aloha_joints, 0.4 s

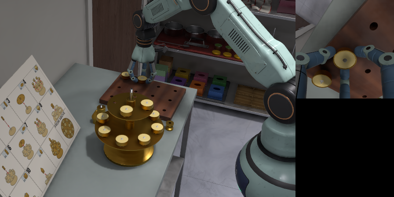R joints 47 47 77 7 51 -134, 394 -442 42, -1 1 -100, 12 99 1, 38, tips 0 -26 147, 23 13 147, -23 13 147. Torso joints 279. Base. Camera 394 942 901, -2 -82 -57, -100 -2 6
[0.818, 0.823, 1.343, 0.125, 0.899, -2.346, 0.27, 0.000, -0.026, 0.147, 0.023, 0.013, 0.147, -0.023, 0.013, 0.147, 0.279, 0.000, 0.000, 0.000]

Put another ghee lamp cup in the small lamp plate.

[0.819, 0.812, 1.344, 0.124, 0.907, -2.346, 0.15, 0.000, -0.022, 0.145, 0.017, 0.010, 0.144, -0.017, 0.010, 0.144, 0.279, 0.000, 0.000, 0.000]
